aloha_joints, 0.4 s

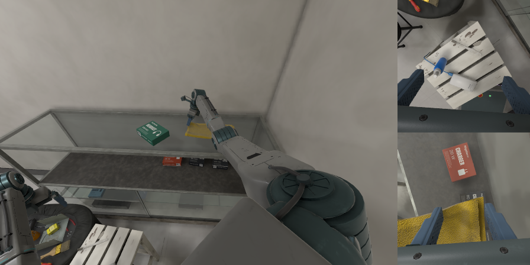R joints 57 30 40 30 -88 -56, 771 -559 1065, 28 14 -95, 56 -83 4, 58. L joints 44 0 63 0 -107 0, 724 239 990, 0 0 -100, 0 -100 0, 110. Torso joints 894. Camera 121 -59 1617, 58 -52 -62, -67 -75 0
[0.771, 0.000, 1.101, -0.001, -1.869, 0.000, 1.00, 1.002, 0.521, 0.698, 0.520, -1.542, -0.981, 0.53, 0.894]

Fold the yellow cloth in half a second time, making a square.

[0.771, 0.000, 1.102, -0.001, -1.870, 0.000, 1.00, 1.011, 0.532, 0.722, 0.524, -1.575, -0.974, 0.53, 0.894]
